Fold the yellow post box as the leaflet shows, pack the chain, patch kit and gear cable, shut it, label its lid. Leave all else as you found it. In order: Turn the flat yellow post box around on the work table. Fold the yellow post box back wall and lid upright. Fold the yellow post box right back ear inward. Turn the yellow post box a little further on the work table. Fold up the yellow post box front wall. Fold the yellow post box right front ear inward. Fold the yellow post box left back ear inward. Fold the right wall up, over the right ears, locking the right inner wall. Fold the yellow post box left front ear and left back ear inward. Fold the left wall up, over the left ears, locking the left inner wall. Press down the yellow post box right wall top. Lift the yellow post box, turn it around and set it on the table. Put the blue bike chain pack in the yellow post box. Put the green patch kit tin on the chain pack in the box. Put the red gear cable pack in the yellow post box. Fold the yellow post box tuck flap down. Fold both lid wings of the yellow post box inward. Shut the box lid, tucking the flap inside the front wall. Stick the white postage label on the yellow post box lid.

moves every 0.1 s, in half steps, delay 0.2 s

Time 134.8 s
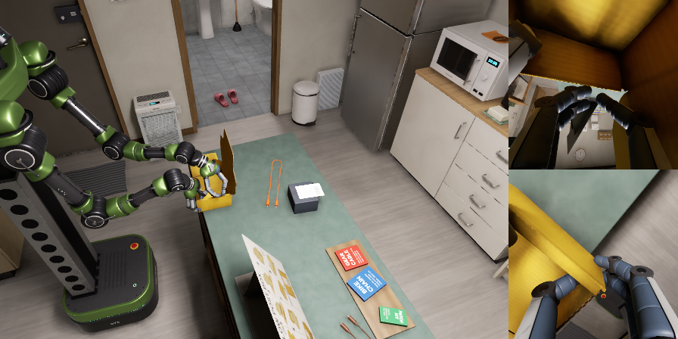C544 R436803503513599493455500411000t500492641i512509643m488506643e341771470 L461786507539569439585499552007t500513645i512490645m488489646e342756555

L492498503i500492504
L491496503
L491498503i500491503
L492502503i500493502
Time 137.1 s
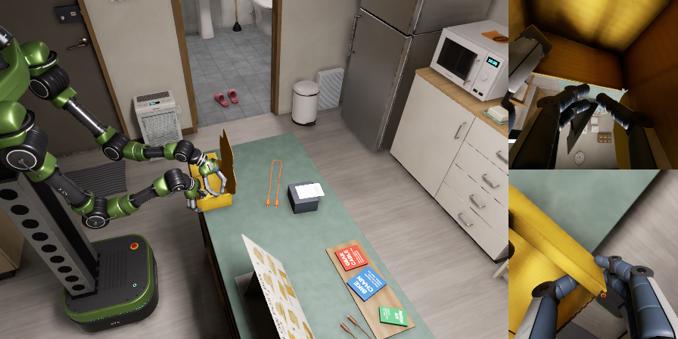C544 R436803503513599493455499411000t500493641i512509643m488506643e341771470 L460783509538571440585499553008t500513645i512487649m488489646e341757555

L500512500i500500498
L500516500i500500499
L500520500
L498520501
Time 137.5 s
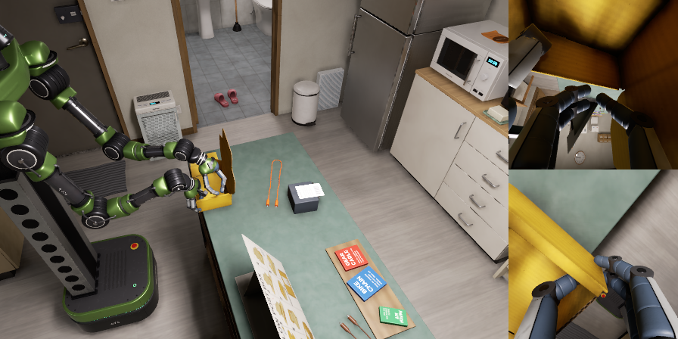C544 R436803503513599493455500411000t500493641i512509643m488506643e341771470 L460784509538571440585499552007t500513645i512489647m488489646e341757555

L497524499i500498501
L497526497
L499524496i500496502
Li500497501
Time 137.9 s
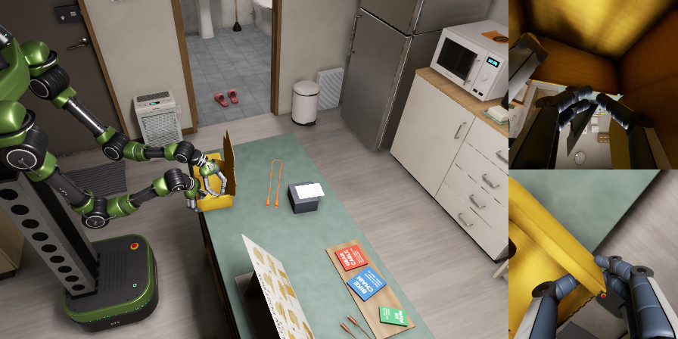C544 R436803503513599493455499411000t500493641i512510643m488506643e341771470 L460788509538571441585499552007t500513645i512489646m488489646e340757555

Li500497501
Lm500499501
Ri500484492m500494497
Li500496501
L497502499499500498500
L498502501489500493500m500498501
L498502505478500487500
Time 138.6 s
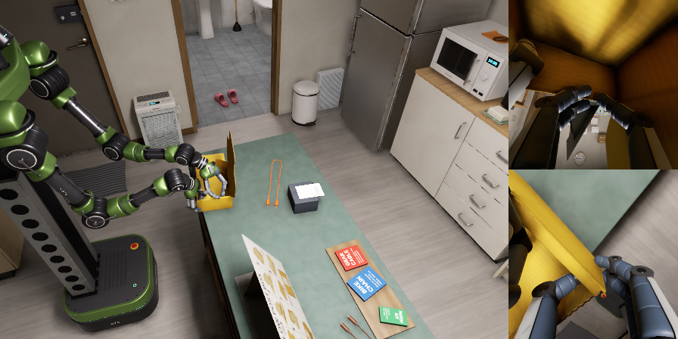C544 R436803503513599493455500411000t500493641i512509643m488505643e341771470 L460790509538571440585498552007t500513645i512489646m488489646e340757555

L501502508470500481500
L503502509467500480500i500496501
L503504508477500485500
L501506502i500498501
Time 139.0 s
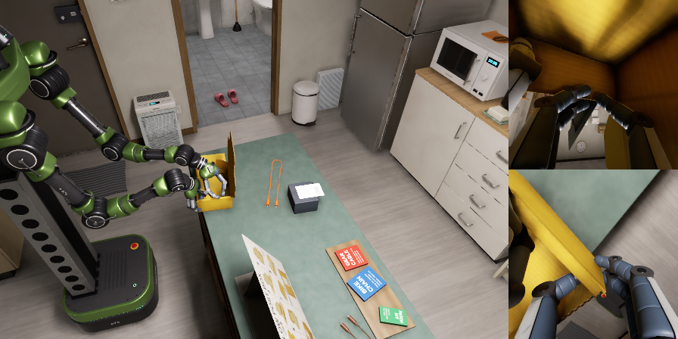C544 R436803503513599493455500411000t500493641i512510643m488505643e341771470 L460790509543560432585498552009t500513645i512487647m488487647e337760558

L500510500497498497500i500499501
L499516498i500500501m500501499
L500522500m500502499
L498528501500500500500i500500501
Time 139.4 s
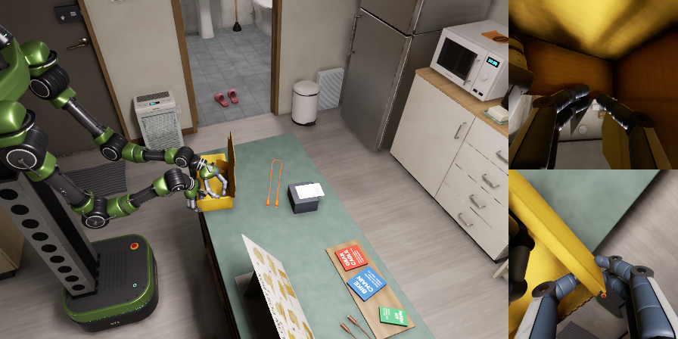C544 R436803503513599493455500411000t500493641i512510643m488505643e341771469 L461790510546552428585498553010t500513645i512486647m488486647e336761559

L498534501m500503500
L498538501
Lm500504500
Rm500495498
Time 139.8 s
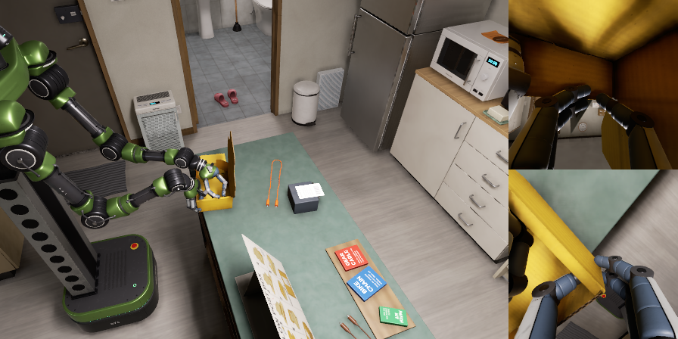C544 R436803503513599493455500411000t500492641i512509643m488505643e341771470 L461790510547549427585498553009t500513645i512489647m488486647e336761559

L497534503m500505499
Li500496501
Lm500506499
hold
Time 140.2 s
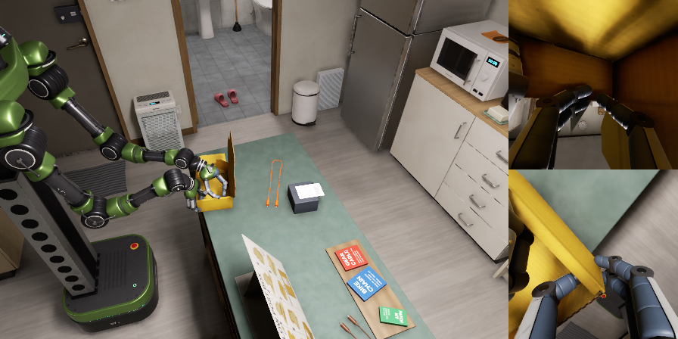C544 R436803503513599493455500411000t500492641i512509643m488505643e341771470 L461791510547549426585498553008t500513645i512490646m488486647e336761559

R502502499500500500500 Li500495502m500507500
hold
Lm500508500
Li500495502m500508499
Li500494502m500509499
hold
Lm500509498
Lm500510498
Rt500511495i500489495m500497499 Li500494502
Rt500503499i500497499m500499500 L499538503
Rt500499500i500501500m500501500 L499540503i500493502
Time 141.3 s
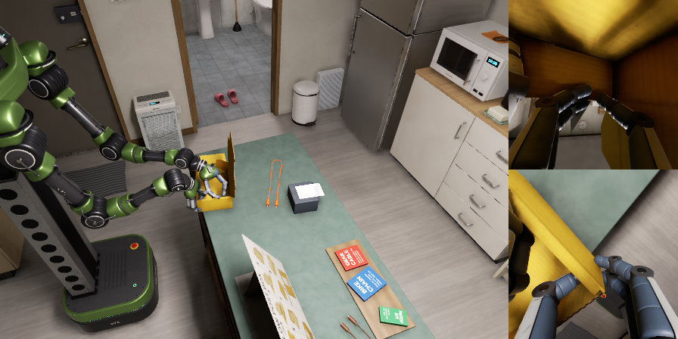C544 R436803503513599493455500411000t500492641i512510643m488505643e341771470 L461791510547548426585498553008t500513645i512489646m488486647e336761559

Rt500498500i500502500m500502500 L499542503m500511497
Rt500497500i500503500m500504500 L499544503
R504502500t500496500i500504500m500506500 L499548503
Rt500490502i500509502m500513502 Li500492502m500511497
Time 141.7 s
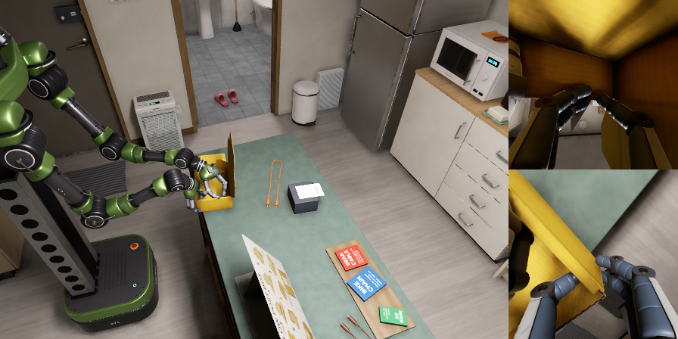C544 R436803503513599493455500411003t500489642i512512643m488507643e341771470 L461791510547548426585498553008t500513645i512489646m488486647e336761559

Rt500491503i500507503m500511503 Li500492503m500512497
Rt500493503i500506503m500509503 L500548504
Rt500496502i500503501 Li500491503
hold
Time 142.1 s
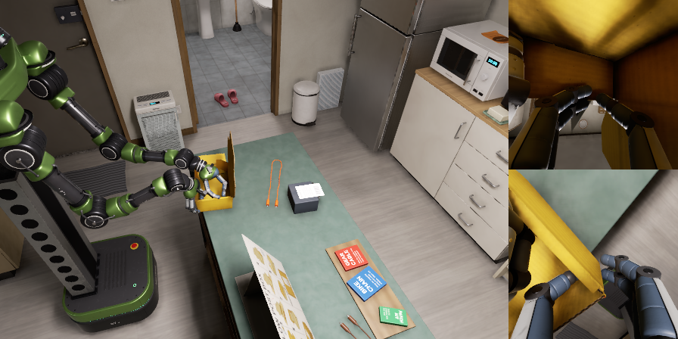C544 R436803503513599493455500411025t500479645i512521646m488521646e341771470 L461791510547547426585498553008t500513645i512489646m488486647e336761559

Ri500501500 Li500491503
Rt500499500m500501500 Li500490503m500513496
hold
Li500490504
R508506499 Lm500514496
R508506499501500502500
Li500489504
Lm500515496
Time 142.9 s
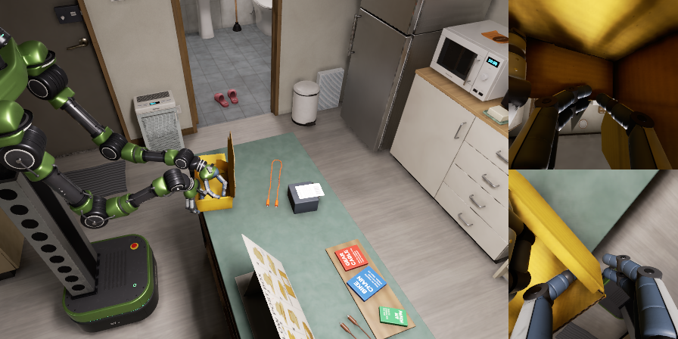C544 R436803502513599493455500411027t500477645i512522646m488522647e341771470 L461791510547547426585498553008t500513645i512489646m488486647e336761559

hold
hold
L497530503511500507500i500488504m500516495
L496512506514502508500
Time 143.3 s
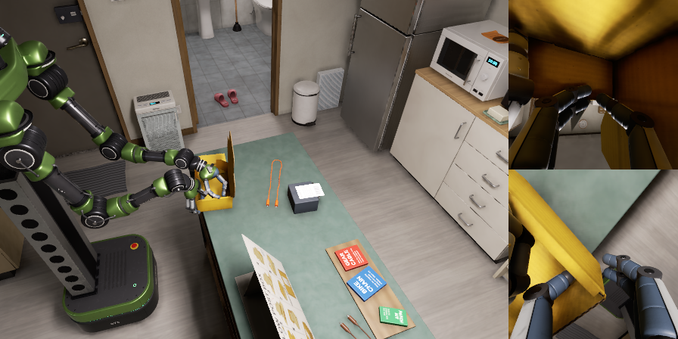C544 R436803502513599493455500411027t500477645i512522646m488522647e341771470 L461791510547547426585498553008t500513645i512489646m488486647e336761560

L492498520517504513500m500516495
L487486539521506518500
L477486564524510523500i500488504m500515494
L469490584525514527500i500488504
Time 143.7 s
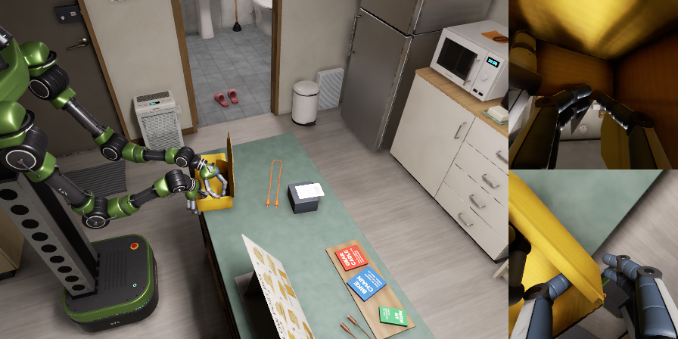C544 R437804502512599493455500411027t500477645i512522646m488522647e341771470 L460790512543555428586500551007t500513645i512489646m488489648e336761560

L463500597524516532500
L462508599523518532500i500505498m500495501
L460518600521516533500i500509497m500488504
L456522595520516531500i500509497m500488504
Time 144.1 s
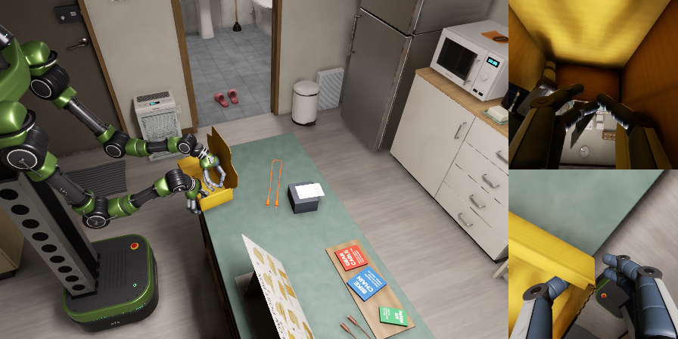C544 R437803503513599493455500411028t500477645i512522646m488522647e341771470 L455790527526571435589508545007t500513645i512479650m488500643e339760564

L450518578515512524500
L444514557511508517500
R497500499t500501500 L440510533
L439506514
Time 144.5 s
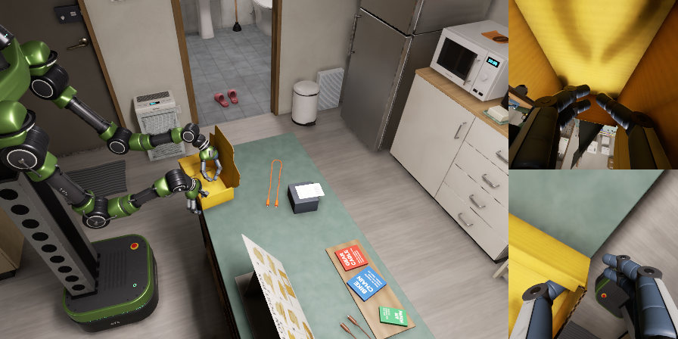C544 R437804503512599493455500411028t500477645i512522646m488522647e341771470 L445794542509580441590518539008t500513645i512487647m488489646e339760569

L444502499501502502500
L450500493
L455500489
L457500488
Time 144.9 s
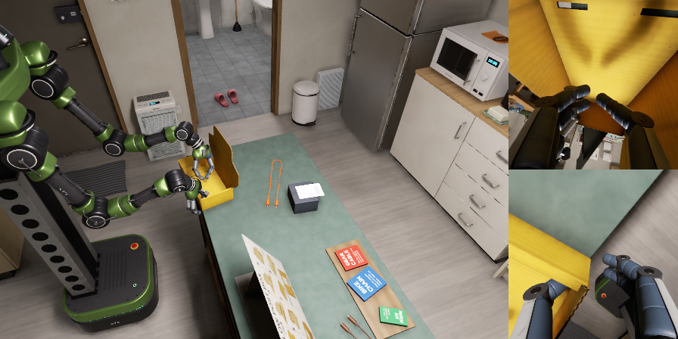C544 R437804502512599493455500411028t500477645i512522646m488522647e341771469 L436795542508581441590519538008t500513645i512487647m488489646e332764569

L458500485
L461500487
L471500491
L483500495
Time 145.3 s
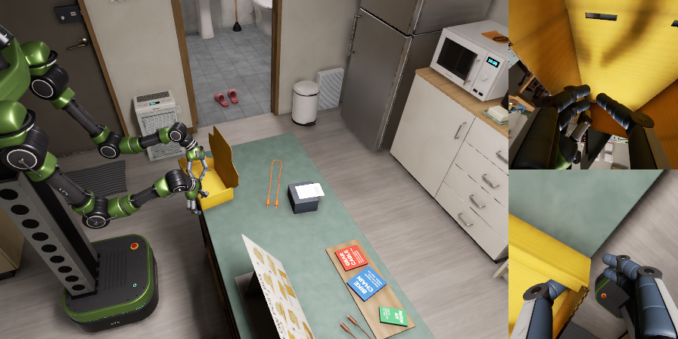C544 R437804502512599493455500411027t500477645i512522646m488522647e341771469 L430795540508581441590519538008t500513645i512487647m488489646e326767569

hold
hold
hold
L500490506t500508500i500492500m500491500
R498496501 L504480511t500517500i500484500m500483500
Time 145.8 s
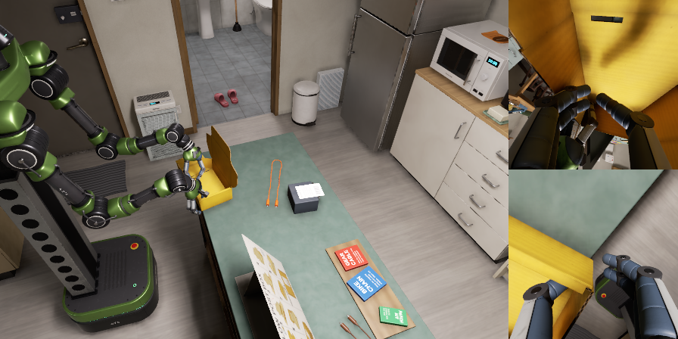C544 R437804502512599493455500411027t500477645i512522646m488522647e341771470 L428795540507581441590519538008t500513645i512488647m488489646e324768568

R498480505 L507468519t500524500i500476500m500476500
R497456510 L509460520t500526500i500473500m500473500
R497426510 L509456524t500527500i500472500m500472500
R499404509500498500500 L510456526t500523500i500476500m500476500
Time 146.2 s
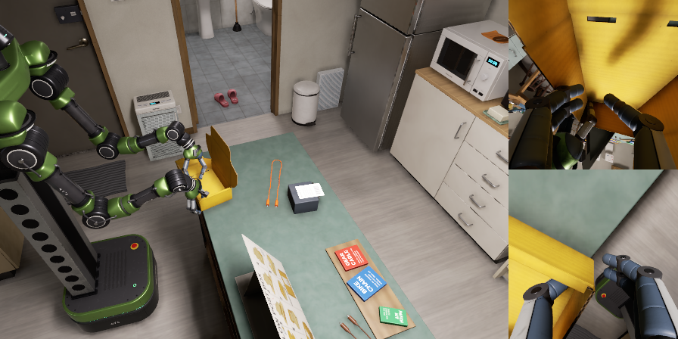C544 R437802503513599493455500411027t500477645i512522646m488522647e342771470 L429791542507580441590519538045t500532646i512470647m488470647e326767569

R506402517499486496500 L504456533499498496500i500485499
R512416527498472490500 L497458539495496491500
R519448540499456485500 L487470545493494486500
R522476549500444483500 L477482553491494482500
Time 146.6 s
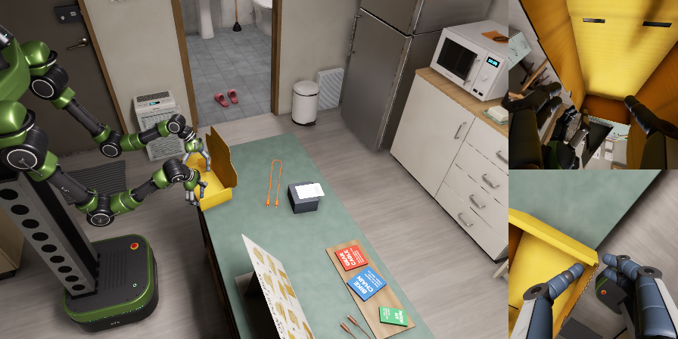C544 R438787505514599494459500409027t500477645i512522646m488522647e348769472 L431784547509580441590519538097t500558646i512444647m488444647e328766571

R526492554499438481500 L471490553490492478500
R526500554499436479500 L469494554489492476500
R526500554499436479500 L466496553489492476500
R526502552501436478500 L465500556489492476500
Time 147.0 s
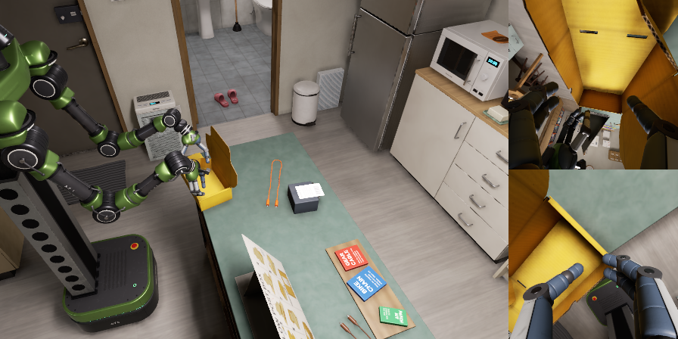C544 R442782513525597499490502401027t500477645i512522646m488522647e352767474 L428781555520575437590511541100t500559646i512442647m488442647e319769574

R528504554501438480500 L464502558491492480500
R526512554501440480500 L463506561491492482500
R519540557500450483500 L461508561493496488500
R511570558500464487500 L461512561495498491500
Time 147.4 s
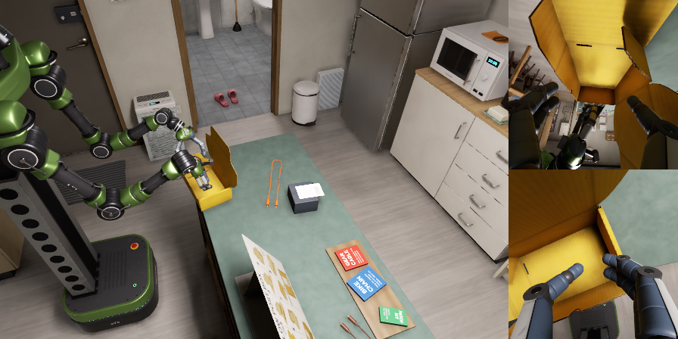C544 R448783524536592512532500405027t500477645i512522646m488522647e357764476 L421780566534567434589501546100t500559646i512442647m488442647e308773575

R502588551500480494500 L463514561
R497590537 L464516558
R495576521 L466522553
R495562508 L471530543
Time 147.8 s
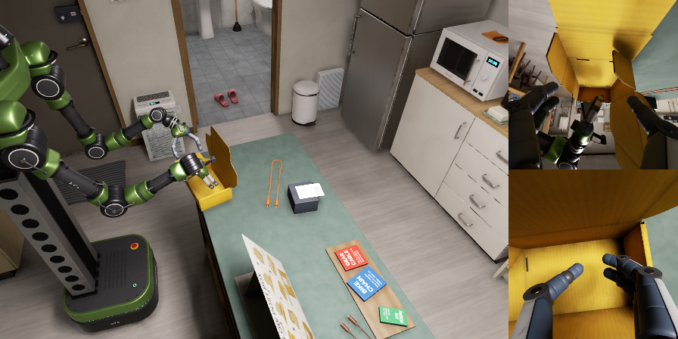C544 R450795533538591518546498411027t500477645i512522646m488522647e357764478 L416783576537564433588498547100t500559646i512442647m488442647e302774576

R498546501 L478538527
R499536498 L485544512
R508530499 L494546500
R520528501 L500546494
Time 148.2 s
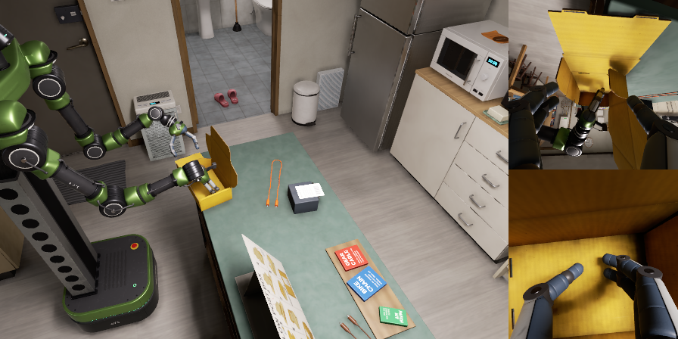C544 R450804535539590518547497412027t500477645i512522646m488521645e356764478 L411789583537564433589498547100t500559646i512442647m488442647e300774576

R529526502m500502504 L504542492
R535524502t500502500i500499500m500505504 L504536494
R526524501t500506499i500496499m500504503 L503522497
Rt500508498i500494499m500504503
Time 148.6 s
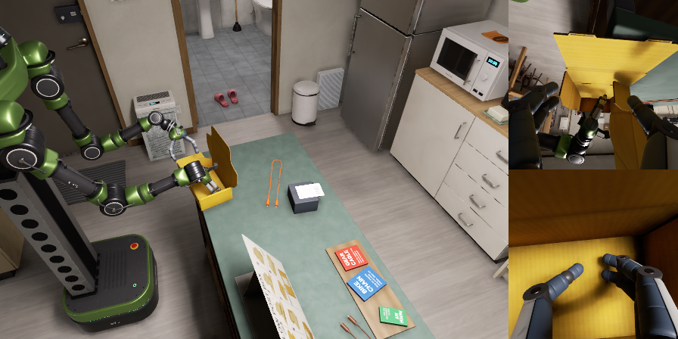C544 R452804535539590518547497412024t500478645i512522646m488516643e360762479 L411795582537564433589498546100t500559646i512442647m488442647e298774575

Rt500505499i500496499
Rt500501500i500499500m500506504
Rt500497501i500502500
Rm500508505
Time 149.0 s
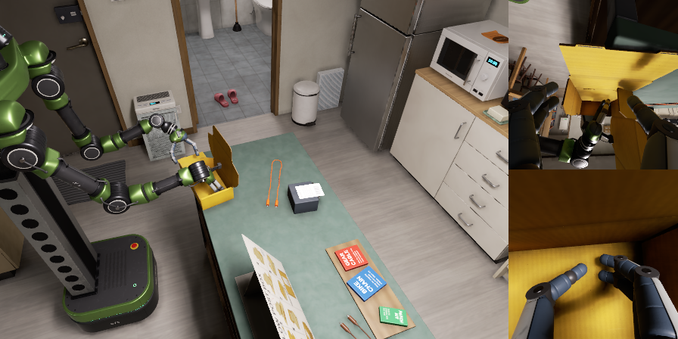C544 R455805535539590518547498412015t500483643i512517645m488513641e361761480 L411797582537564433588498547100t500559646i512442647m488442647e298774575

Rt500496501i500503500m500509505
Ri500502501 L502500499
Rt500496502i500502501 L504500499
hold
Rt500495502m500510506
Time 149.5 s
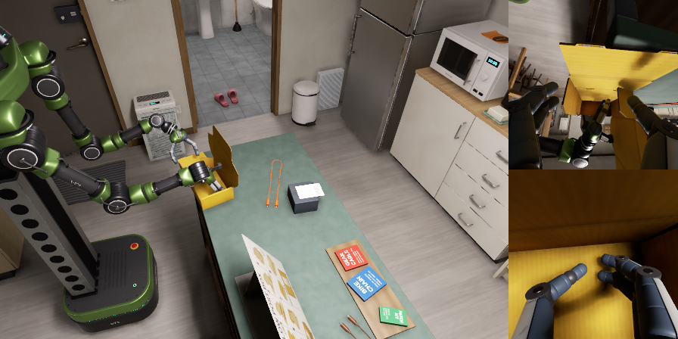C544 R455805535539590518547498412017t500483643i512520646m488513641e361761480 L411797582537564433588498547100t500559646i512442647m488442647e298774575

hold
hold
Ri500501500 L498504482
L500508466
L515510454
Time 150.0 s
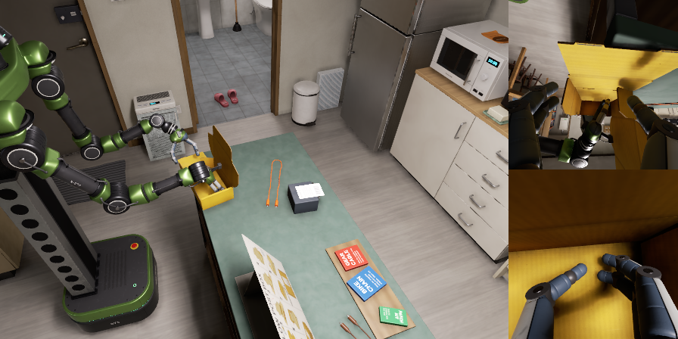C544 R455805535539590518547498412017t500482644i512521646m488512641e361761480 L411797581537564433588498547100t500559646i512442647m488442647e298774574

L537510456
L556506473
L564502489
L562500483
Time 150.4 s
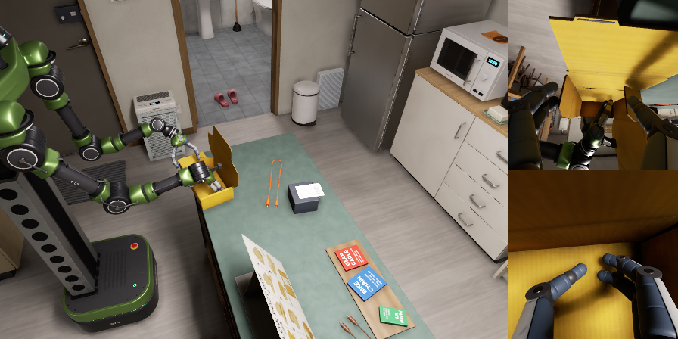C544 R455805535539590518547498412017t500482644i512522646m488512641e361761480 L416799574537564433589498546100t500559646i512442647m488442647e300774574

L557500468
L550500450m500503500
L544500439
L539500432m500504500
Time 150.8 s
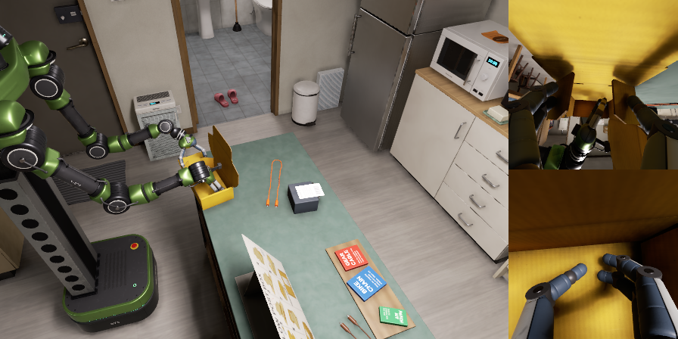C544 R455805535539590518547498412017t500482644i512522646m488512641e361761480 L427799569536564433589498546101t500559646i512442647m488440646e308773575

L537500427m500504501
L535500427
L529500440t500501499
L509500479m500498500
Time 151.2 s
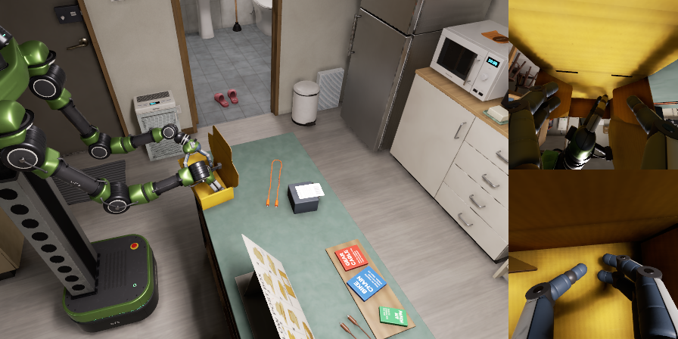C544 R455805535539590518547498412017t500482644i512522646m488512641e361761480 L432799558536564433589498546098t500558646i512442647m488445647e312772574

L487498524
L465494568m500497500
L453492592
L453494592
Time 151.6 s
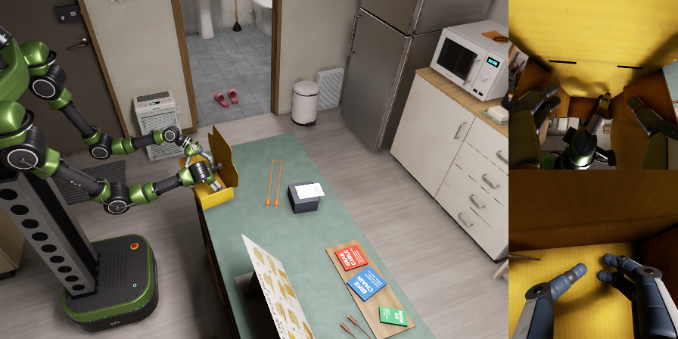C544 R455805535539590518547498412018t500482644i512522646m488512641e361761480 L432799559537564433588498547098t500559645i512442647m488444647e311772574

L460496577m500498499
L475498548
hold
Lm500501500
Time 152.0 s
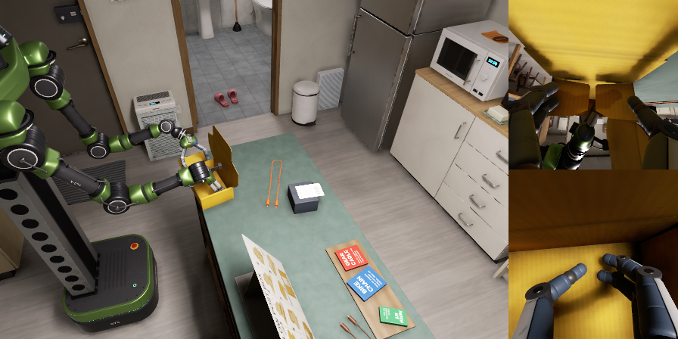C544 R455805535539590518547498412018t500482644i512522646m488512641e361761480 L424798574537564433588498547100t500559645i512442647m488442646e307773576

Lm500501500
hold
hold
hold
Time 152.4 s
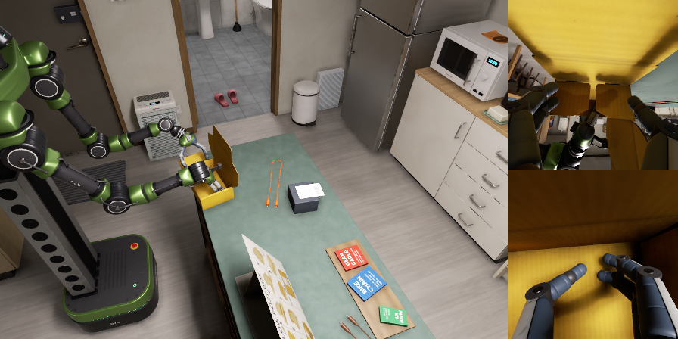C544 R455805535539590518547498412018t500482644i512522646m488512641e361761480 L424798574537564433588498547100t500559645i512442647m488442646e307773576

L497496503489496504500t500490500i500509500m500509500
L491490505477488506500t500486500i500512500m500513500
L484482510459480511500t500487500i500512500m500513500
L479476512444472514500t500487500i500512500m500513500
L474470516430464517500t500487500i500512500m500512500
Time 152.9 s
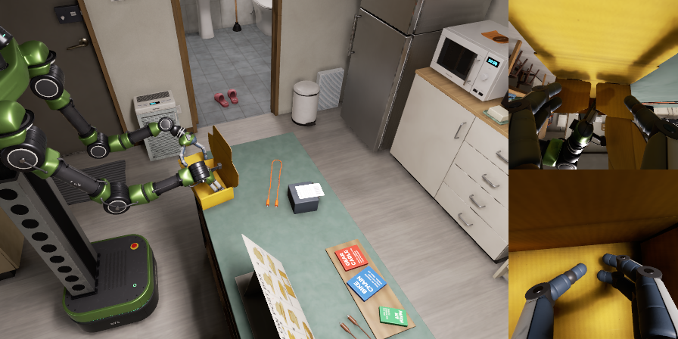C544 R455805535539590518547498412018t500482644i512522646m488512641e361761480 L423796574538560429587504550081t500549645i512451647m488452646e306773576

L469468516420460521500t500488500i500512500m500512500
L468468516417458522500t500488500i500512500m500512500
L467468514415458523500t500497500i500502500m500502500
L469476514415458525500t500489498i500509499m500509499
